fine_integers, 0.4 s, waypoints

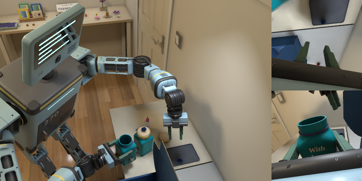R 461 57 162, 42 91 -1, 91 -42 -1, 80. L 659 200 207, 23 -20 -95, 88 45 12, 40. Base. Camera 865 -534 1139, -38 65 -65, 86 51 1
46139,5668,16175,-15308,-9670,-15133,7983,65883,20036,20737,14984,24126,-698,3962,0,0,0

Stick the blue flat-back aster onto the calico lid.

46090,5748,16295,-15279,-9657,-15151,6970,70149,22215,6331,11613,25783,-2065,3962,-4,-8,-4
